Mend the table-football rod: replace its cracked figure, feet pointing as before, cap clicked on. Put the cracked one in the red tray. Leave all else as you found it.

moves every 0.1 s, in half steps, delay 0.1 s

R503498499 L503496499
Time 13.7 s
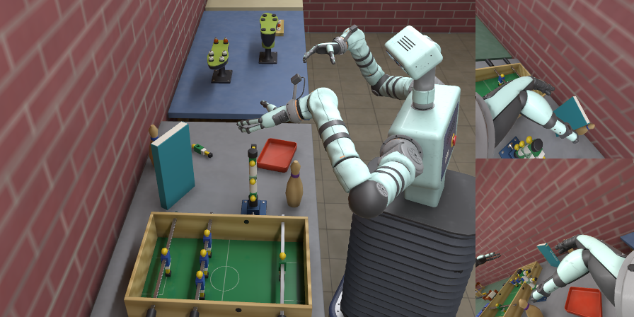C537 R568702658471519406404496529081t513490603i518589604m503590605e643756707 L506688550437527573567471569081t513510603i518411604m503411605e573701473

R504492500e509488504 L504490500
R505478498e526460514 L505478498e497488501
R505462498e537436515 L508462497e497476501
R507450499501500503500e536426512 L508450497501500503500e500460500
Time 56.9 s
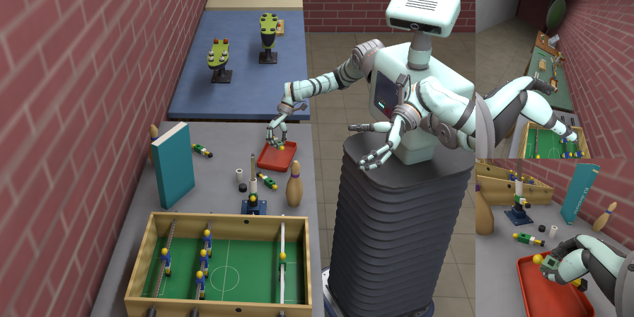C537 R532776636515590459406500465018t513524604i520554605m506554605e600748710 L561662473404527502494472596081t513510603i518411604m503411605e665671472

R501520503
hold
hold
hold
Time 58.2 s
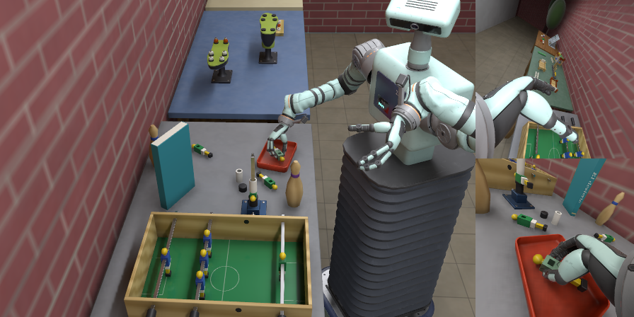C537 R533789637513592463406499465018t513524604i520554605m506554605e607753707 L561662473404527502494472596081t513510603i518411604m503411605e665672472

Rt500499500m500502500
Rt500499500i500502500m500502500
Rt500498500i500503500m500503500
Rt500496500i500504500m500504500
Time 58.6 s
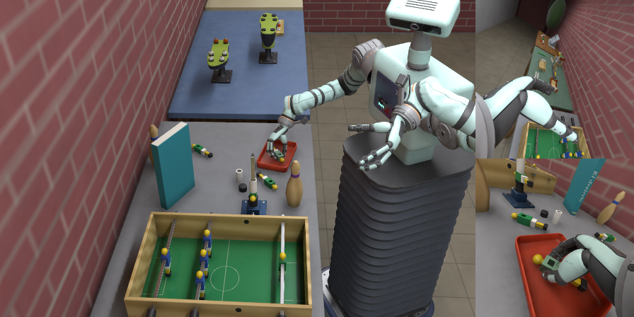C537 R532790637513592463406499465022t513522604i520556605m506556606e607753706 L561662473404527502494472596081t513510603i518411604m503411605e665672472

Rt500497500m500504500
hold
Ri500501500
Ri500501500
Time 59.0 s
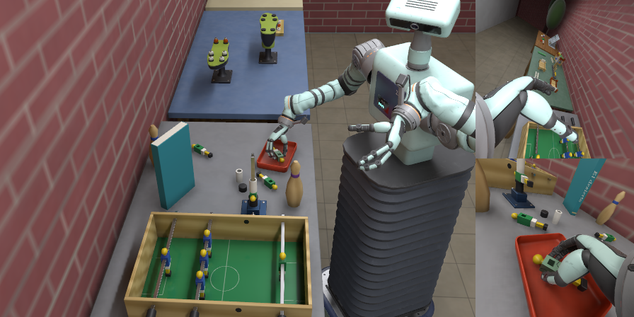C537 R532790637513592463406499465029t513519604i520560605m506561606e607753706 L561662473404527502494472596081t513510603i518411604m503411605e665672472

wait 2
R500482504t500497500i500503500m500502500
R498466508
R494446513i500502500
R488432516502498501500t500497500i500502500m500502499
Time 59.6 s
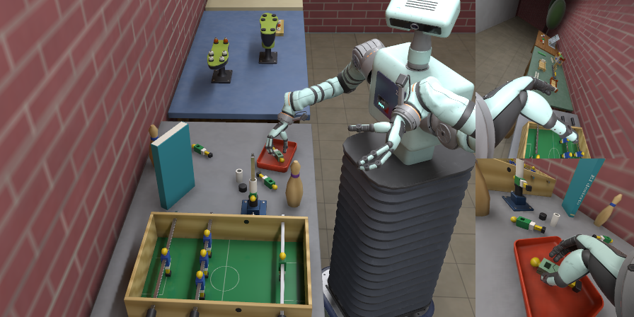C537 R532783639513592463406499465034t512516604i520563605m506562606e605750709 L561662473404527502494472596081t513510603i518411604m503411605e665672472

R470442517510496502500e454470518
R452462513519492507500m500502500
R436482510524488511500
R426496508529486513500
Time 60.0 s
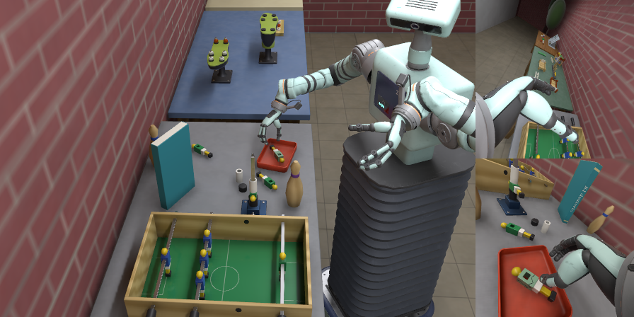C537 R524775642511596473408500460037t512514604i520564605m506564605e596745712 L562662473404527502494472596081t513510603i518411604m503411605e665671472

R423500509530486516500
R425500510527486517500
R426498508527486517500
R426498508529488518500e447500467
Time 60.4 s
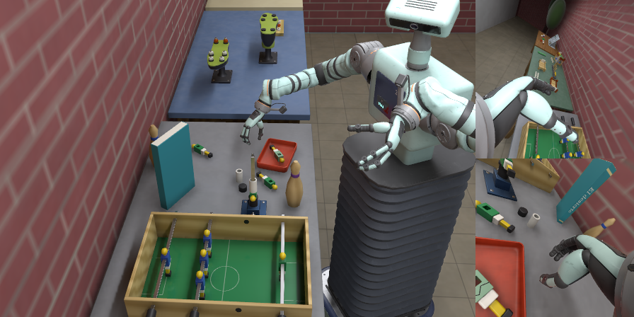C537 R504776645501600498414500449038t512514604i520564605m506565605e577741707 L561662473404527502494472596081t513510603i518411604m503411605e665671472

R428500509528486520500
R428502509528486520500
R428502509528486521500
R428502509526486521500
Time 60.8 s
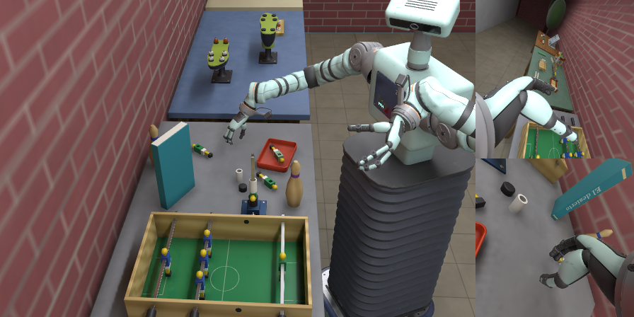C537 R489776647488598517419500441038t512514604i520564605m506565605e569741702 L561662473404527502494472596081t513510603i518411604m503411605e665671472

R428502509526486521500
R428502509525486522500
R428502509524486524500
R430504509524486524500
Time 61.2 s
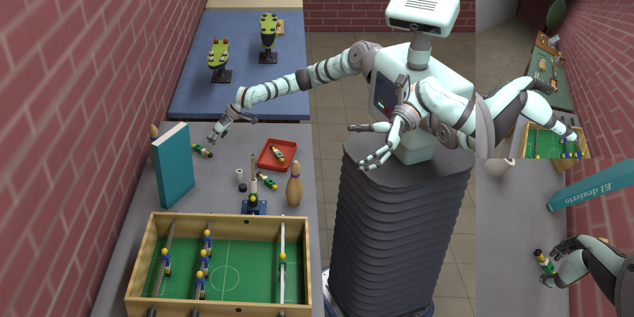C537 R472777650471590533426501433038t512514604i520564605m506565605e561740695 L561662473404527502494472596081t513510603i518411604m503411605e666672472

R437506508520488523500
R448508507515490520500
R469516505509492513500
R488522503504496506500
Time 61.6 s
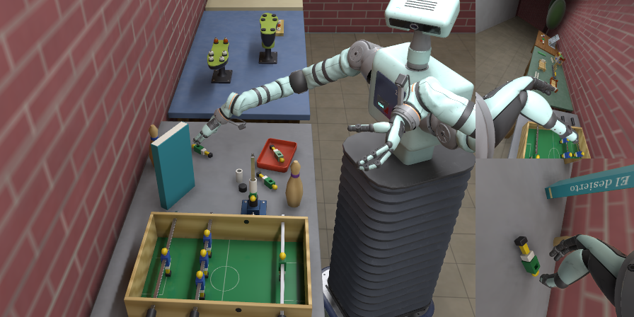C537 R457779652455579542432501427038t512514604i520564605m506565605e555739688 L561662473404527502494471596081t513510603i518411604m503411605e666672472

R497514501
hold
hold
hold
R498508504
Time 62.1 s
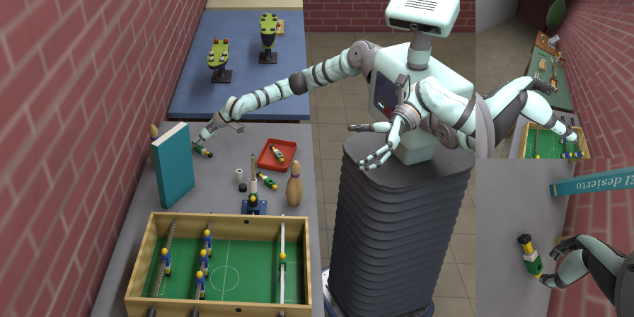C537 R457782652454578542432500426038t512514604i520564605m506565605e555740687 L561662473404527502494472596081t513510603i518411604m503411605e666672472

R494520508
R493526510
R496530509t500503500i500497500m500497500
R497526507t500508500i500492500m500491500
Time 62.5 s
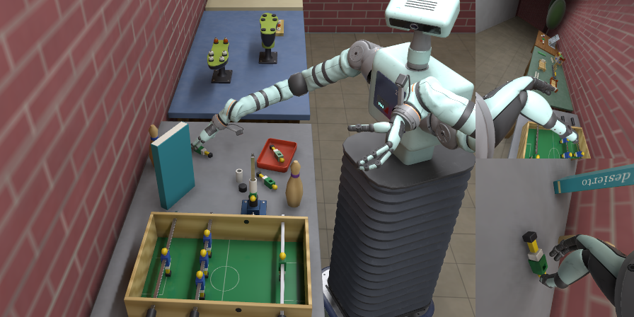C537 R455786653454578542432500426038t512514604i520564605m506565605e555740685 L561662473404527502494471596081t513510603i518411604m503411605e666672472

R497520505502500501500t500502500i500498500m500498500
R500510504t501506499i500497499m500497499
Rt500502500i500496500m500496500
R502498501t500503500
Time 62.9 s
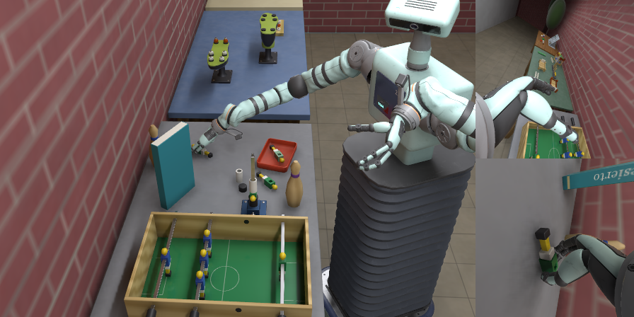C537 R455791654454578543432500426027t513520604i520559605m506560605e555741684 L561662473404527502494472596081t513510603i518411604m503411605e666672472

Rm500495500
Rt500503501i500495500m500495500
Ri500495500m500495500
Rt500499500i500494500m500499500
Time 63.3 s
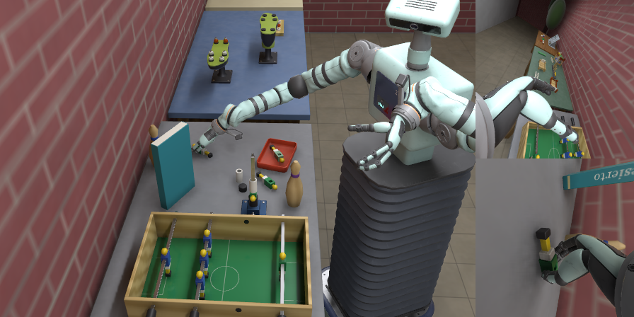C537 R454791654454578543432500426021t513521605i520555606m506554606e554741683 L561662473404527502494471596081t513510603i518411604m503411605e666672472

Rt500504499i499498499m500498499
Rt501511497i499497499m499496498
Rt502517496i499496498m499494497
Rt502515496i499495498
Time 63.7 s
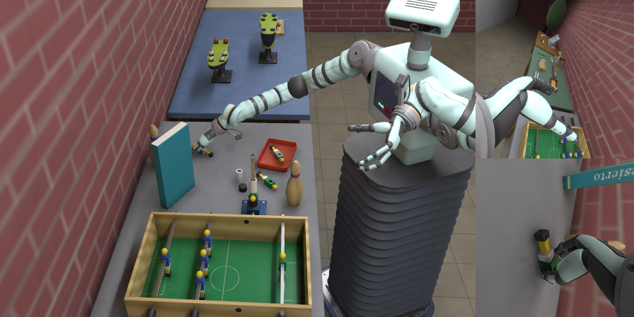C537 R454791654454578543432500426019t512521605i520553605m506553605e554741683 L561662473404527502494471596081t513510603i518411604m503411605e666672472

Rt501515496i499493498m500493497
Rt501510498i499495499m500495499
hold
Rm500494498
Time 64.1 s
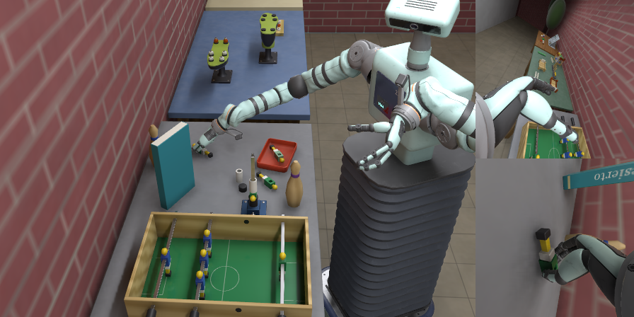C537 R454791654454578543432500426018t513523604i520553605m505553605e554741683 L561662473404527502494472596081t513510603i518411604m503411605e666672472

hold
R502494501
R502482501
R503466499500498500500
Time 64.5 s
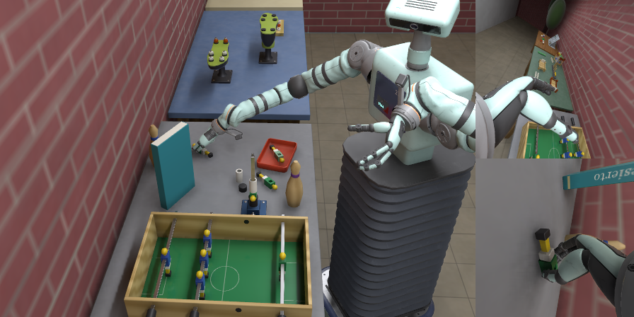C537 R455791654454578543432500426018t513522605i520553606m506553605e554741684 L561662473404527502494472596081t513510603i518411604m503411605e666672472

R509446491500492500500
R515432481500486500500
R523436469498476499500
R527450460498468499500t500513496i500494498
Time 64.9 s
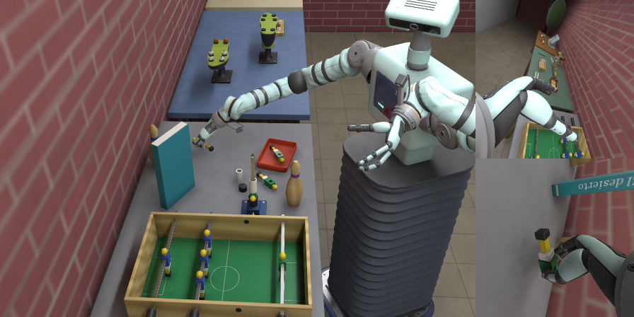C537 R456780652451577540437501423018t513522605i520553606m506553605e554738688 L561662473404527502494472596081t513510603i518411604m503411605e666672472

R532460455500464500500t501514496i500493498m499493497
R533462453500464500500t501515496
R533464453500464500500
R531464452498464499500
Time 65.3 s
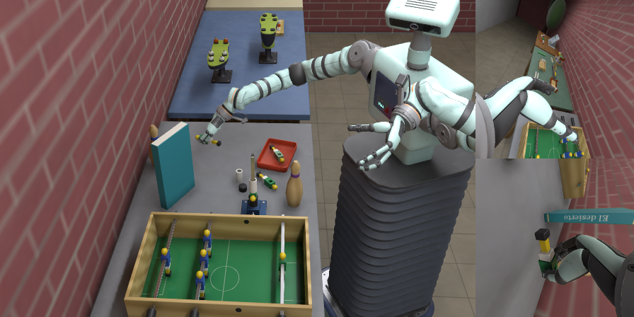C537 R463770640442578525461501408018t513523605i521553605m505553605e554731695 L561662473404527502494472596081t513510603i518411604m503411605e666672472

R531464452498464499500
R533464453498462499500
R531462452500462500500
R531464452500464500500
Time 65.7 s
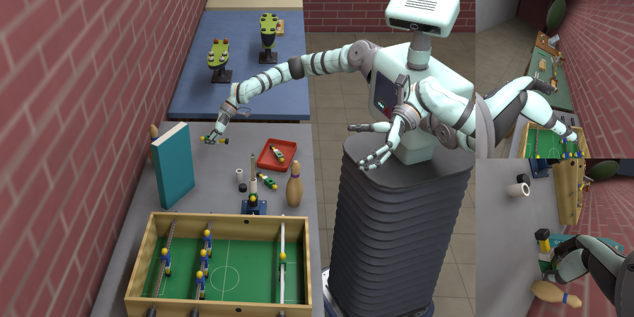C537 R468764630438578510485500401018t512523605i521553605m505553605e553726696 L561662473404527502494472596081t513510603i518411604m503411605e666672472

R532464451498464499500
R531464452498464499500
R530462454500464500500
R530464454500464500500
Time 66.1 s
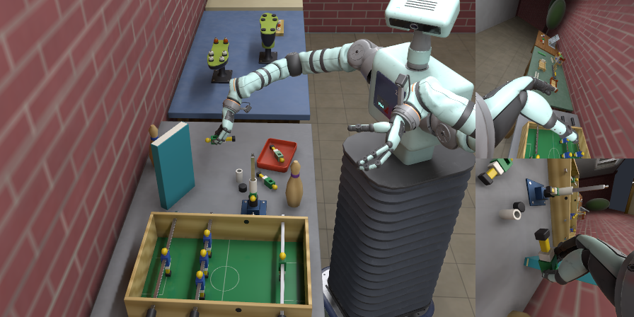C537 R476755618438578491516501401018t512523605i521553605m505553605e549722694 L561662473404527502494472596081t513510603i518411604m503411605e666672472

R531464452498464499500t501512497i499494498m500494498
R531464452498464499500t501510497i499495498m500495498
R530464454500464500500t501512497
R530464454500464500500t501511497i499495499
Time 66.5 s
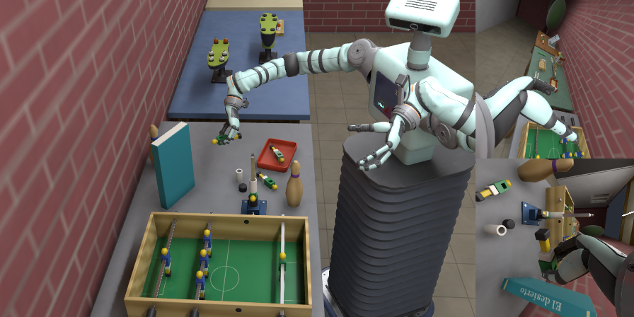C537 R482748606443578474542500409018t512522605i520553605m506553605e545721689 L561662473404527502494472596081t513510603i518411604m503411605e666672472

R530462454500464500500
R528464453500464500500
R528464453500464500500
R528462453498464499500
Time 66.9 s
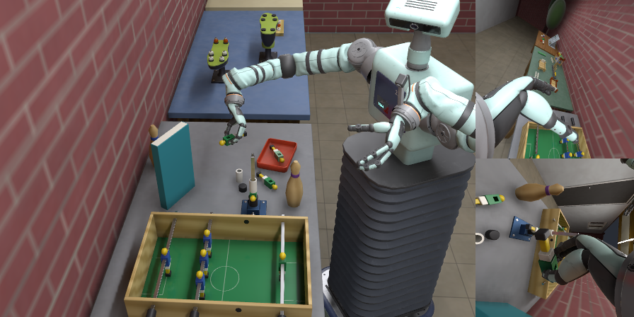C537 R488741597451578461563501422018t512522604i520553606m506553605e541719682 L561662473404527502494472596081t513510603i518411604m503411605e666672472

R528462453498464499500
R531464452500464500500
R530464454500466500500
R528464453500466500500
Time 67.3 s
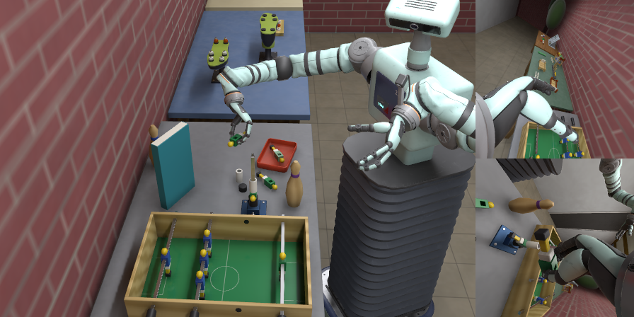C537 R494734585464578448582500443018t512522604i520553606m506553605e536715672 L561662473404527502494472596081t513510603i518411604m503411605e666672472

R528464453500464500500
R528464453500464500500
R528464453500466500500
R528466453500468500500
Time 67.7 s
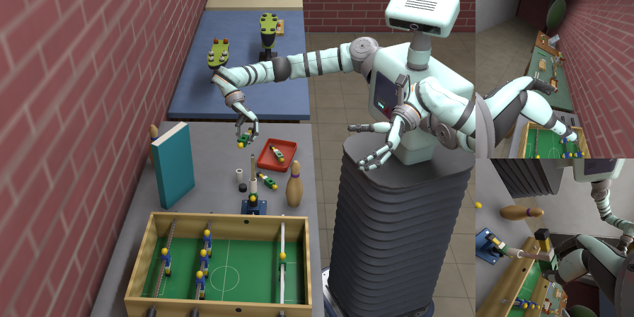C537 R501725573481578440595500470018t512522604i520553606m506553605e532707654 L561662473404527502494471596081t513510603i518411604m503411605e666672472

R525476461499470502500
R521490470499476502500
R512508484500486500500
R506518496e503518479
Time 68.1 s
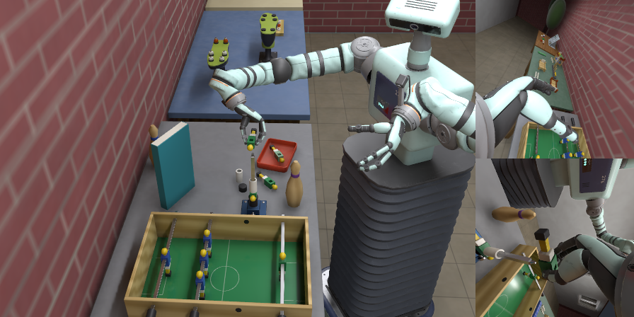C537 R506722565493578437599501489018t512522604i520553606m506553605e531704645 L561662473404527502494471596081t513510603i518411604m503411605e666672472

R503514503e502520490
hold
hold
hold
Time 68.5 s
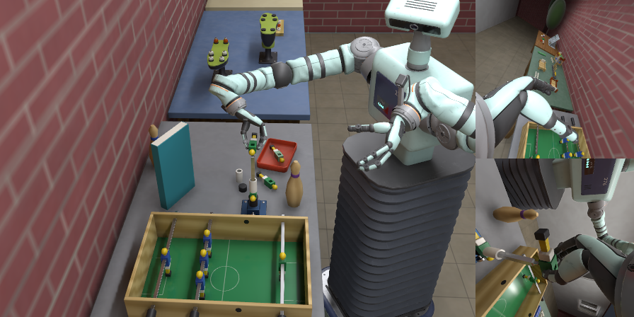C537 R506725564494578437600500491018t512522604i520553606m506553605e532706643 L561662473404527502494471596081t513510603i518411604m503411605e666672472

hold
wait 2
R502498505
hold
hold
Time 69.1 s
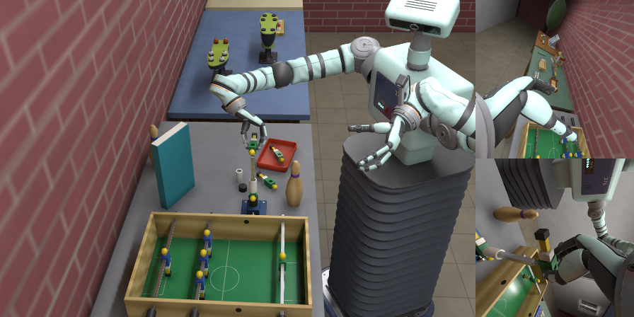C537 R506725564494578437600500491018t512522604i520553606m506553605e532707643 L561662473404527502494471596081t513510603i518411604m503411605e666672472

hold
R502502505501496498500
R502508505503494497500
R500512504503496497500
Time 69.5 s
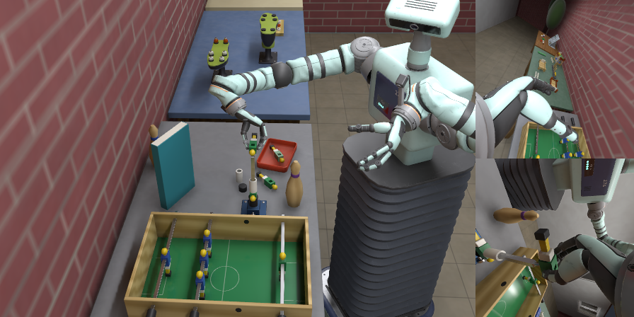C537 R507726564496578438600499493018t512522604i520553606m506553605e532707642 L561662473404527502494471596081t513510603i518411604m503411605e666672472

R501514503
R501516503
R502518505
R502522505
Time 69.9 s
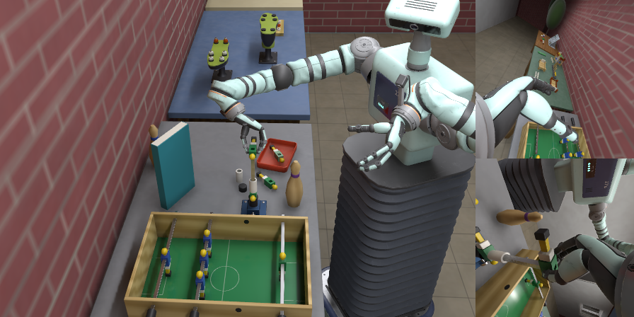C537 R506730564498579439600498494018t512522604i520553606m506553605e532708641 L561662473404527502494471596081t513510603i518411604m503411605e666672472

R501528503
R501542503
R503550503
R503554503
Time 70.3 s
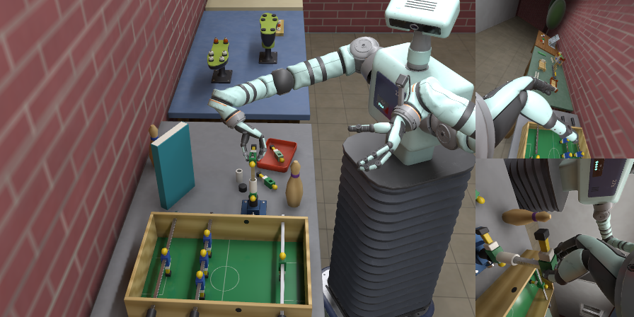C537 R506740564498579439600498494018t512522604i520553606m506553605e534714641 L561662473404527502494471596081t513510603i518411604m503411605e666672472

R501554503
R503548503
R503538503
R503530503
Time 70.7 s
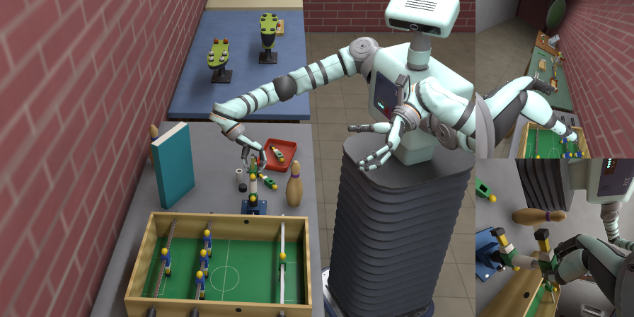C537 R506750564498579439600498494018t512522604i520553606m506553605e535718640 L561662473404527502494471596081t513510603i518411604m503411605e666672472

R503518503t501508498i499496499m500497499
R501508503t500503500i500499500m500499500
Rt500499500i500501500m500501500
Rt500499500i500501500m500501500
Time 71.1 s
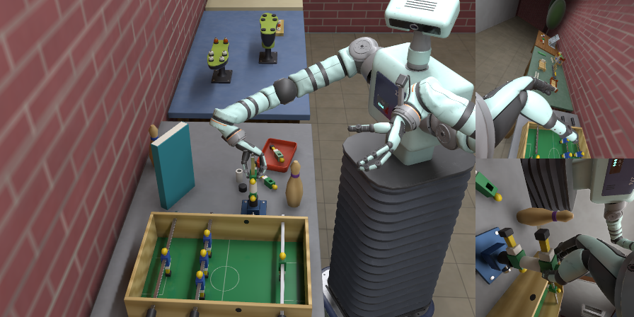C537 R506754564498579439600499494019t512522605i520553606m506553606e536720639 L561662473404527502494471596081t513510603i518411604m503411605e666672472

Rt500498500i500502500m500502500
Rt500498500i500503500m500503500
Rt500495500i500507500m500507500
R503496503i500507500m500507500
Rt501498500
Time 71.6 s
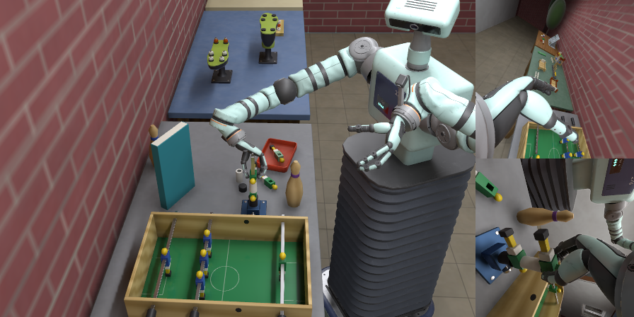C537 R506754564498579439600499494026t512519605i520557606m506557606e536720639 L561662473404527502494471596081t513510603i518411604m503411605e666672472

hold
hold
hold
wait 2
R502488514t500498500i500502500m500502500
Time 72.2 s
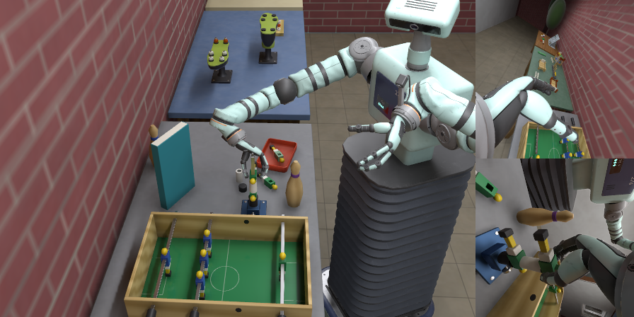C537 R506754564498579439600499494033t513517605i520562606m506562606e536720639 L561662473404527502494471596081t513510603i518411604m503411605e666672472

R503476528
R502464543501502498500
R503458552503508499500
R502468547507518499500t500498500i500501500m500501500
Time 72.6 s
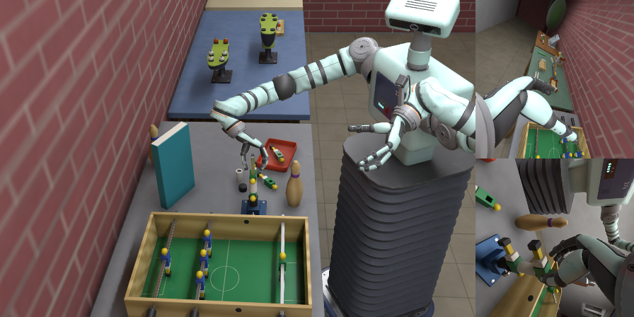C537 R507749571497580439600498492037t513515605i520564606m506564606e535720646 L561662473404527502494471596081t513510603i518411604m503411605e666672472

R500480538510528498500
R496490529512532499500
R496496522512534497500
R497496521511534494500
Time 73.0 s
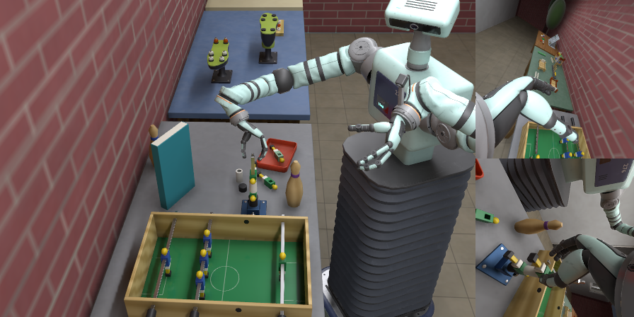C537 R505746579484585450595499467039t512514605i520565606m506565606e536721660 L561662473404527502494471596081t513510603i518411604m503411605e666672472

R495496520511534494500e502492534
R494496522511534494500
R496496522510534493500
R497498521510534493500
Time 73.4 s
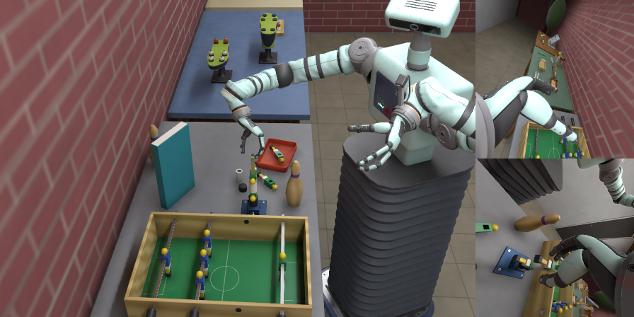C537 R504745583477589461584499446039t512513605i520565606m506565606e536719666 L561662473404527502494471596081t513510603i518411604m503411605e666672472

R495500520510534493500
R495500520509534491500
R495500520509534491500
R494500517509534491500
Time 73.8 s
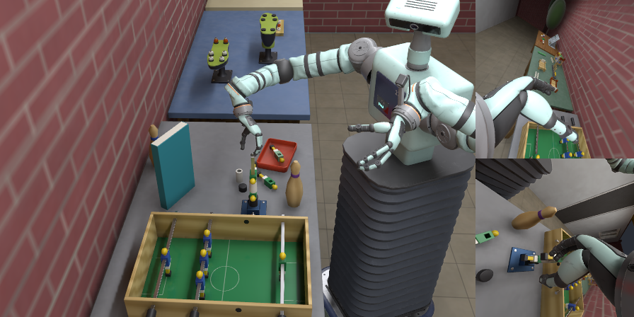C537 R503746588474593475567499426039t512513605i520565606m506565606e537718672 L561662473404527502494471596081t513510603i518411604m503411605e666672472

R494502517507534490500
R496504518505534489500
R496504518505534489500
R494506517505536489500
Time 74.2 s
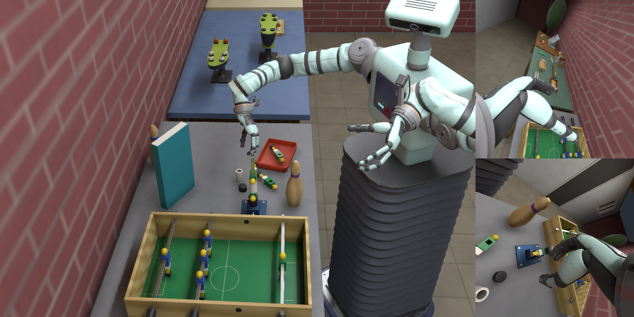C537 R501747592476596486545499411039t512513605i520565606m506565606e538716677 L561662473404527502494471596081t513510603i518411604m503411605e666672472

R494508517505536489500
R494508517503534488500
R494506517503534488500
R495508515503534488500
